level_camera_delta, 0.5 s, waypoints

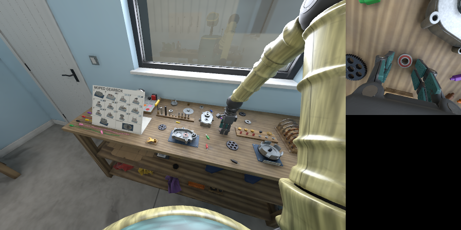R 366 596 589, -1 100 0, 25 0 97, 55. Base. Camera 618, 0 62 79, 100 0 0

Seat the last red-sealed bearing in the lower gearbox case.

R500499500500500500459 B500500500
